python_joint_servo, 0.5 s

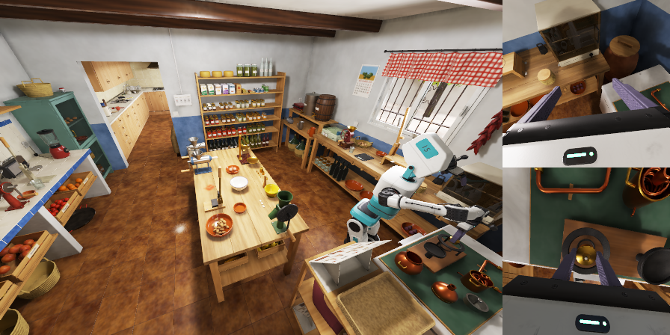R joints 114 4 -111 85 -69 75 -90, 461 27 135, 9 -2 -100, -26 -97 0, 48. L joints 7 147 55 126 -52 108 -64, 267 293 429, 35 61 -71, 86 -50 0, 128. Torso joints 371. Base. Camera 174 -1532 1172, -67 50 -55, 59 81 1
right.servo_j([1.984, 0.061, -1.934, 1.479, -1.205, 1.302, -1.577])
right.gripper.move(0.048)
left.servo_j([0.129, 2.566, 0.954, 2.199, -0.903, 1.890, -1.121])
left.gripper.move(0.128)
torso.move(0.371)
base.move(0.000, 0.000, 0.000)

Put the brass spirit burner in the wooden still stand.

right.servo_j([1.935, 0.055, -1.968, 1.498, -1.254, 1.249, -1.549])
right.gripper.move(0.038)
